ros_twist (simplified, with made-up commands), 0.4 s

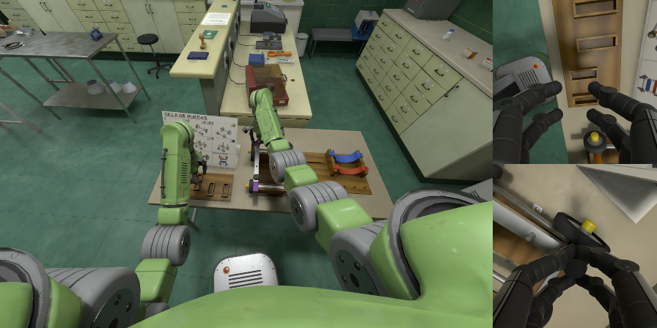R 670 -150 147, 0 0 -100, 91 41 0, 0, tips 19 -5 147, 18 6 146, -18 6 146, -18 -5 146. L 480 146 187, 0 0 -100, 94 -34 0, 29, tips 19 22 147, 18 -23 147, -18 -22 146, -18 23 147. Base. Head -8 56. Camera 105 -9 804, 55 -8 -83, -14 -99 0

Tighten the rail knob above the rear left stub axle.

right_twist: {linear: {x: 0.000, y: 0.000, z: 0.002}, angular: {x: 0.00, y: -0.01, z: -1.52}}
right_gripper: {position: 0.000}
right_thumb: {thumb_x: 0.000, thumb_y: 0.000, thumb_z: 0.000}
right_index: {index_x: 0.000, index_y: 0.000, index_z: 0.000}
right_middle: {middle_x: 0.000, middle_y: 0.000, middle_z: 0.000}
right_ring: {ring_x: 0.000, ring_y: 0.000, ring_z: 0.000}
left_twist: {linear: {x: 0.000, y: 0.000, z: 0.000}, angular: {x: 0.00, y: 0.00, z: 0.00}}
left_gripper: {position: 0.029}
left_thumb: {thumb_x: 0.000, thumb_y: 0.000, thumb_z: 0.000}
left_index: {index_x: 0.000, index_y: 0.000, index_z: 0.000}
left_middle: {middle_x: 0.000, middle_y: 0.000, middle_z: 0.000}
left_ring: {ring_x: 0.000, ring_y: 0.000, ring_z: 0.000}
cmd_vel: {linear: {x: 0.000, y: 0.000}, angular: {z: 0.000}}
head: {pan: 0.00, tilt: 0.00}
